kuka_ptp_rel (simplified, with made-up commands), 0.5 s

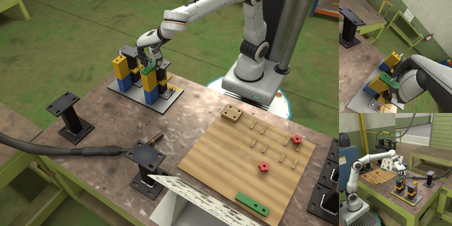R joints 18 13 79 -69 100 44, 552 -304 221, -10 -2 -99, -3 -100 3, 28, tips 22 41 176, 34 91 178, 9 91 177, -15 61 79, -31 60 72. Torso joints 172. Base. Camera 1283 312 981, -53 -39 -76, -54 84 -5

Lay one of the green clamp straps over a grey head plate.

PTP_REL {A1 -0.05, A2 0.05, A3 -0.06, A4 -0.03, A5 0.05, A6 0.01}
GRIP(44.7)
SET_thumb({thumb_x -0.5, thumb_y -7.1, thumb_z 0.1})
SET_index({index_x 0.1, index_y 7.5, index_z 0.1})
SET_middle({middle_x -0.1, middle_y 10.4, middle_z 0.8})
SET_ring({ring_x 0.2, ring_y -3.8, ring_z 8.5})
SET_little({little_x 0.5, little_y -4.4, little_z 8.5})
